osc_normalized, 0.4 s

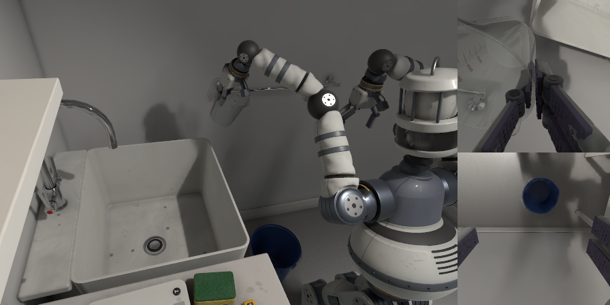R 277 47 1093, 0 0 -100, 0 100 0, 120. L 536 433 1095, 44 17 -88, -35 94 1, 3. Camera -363 721 1587, 74 -28 -62, -29 -95 9

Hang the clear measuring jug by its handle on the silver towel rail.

[0.000, 0.000, 0.000, 0.000, 0.000, 0.000, -1.00, 0.202, -0.390, 0.098, 0.024, -0.091, -0.583, 1.00]
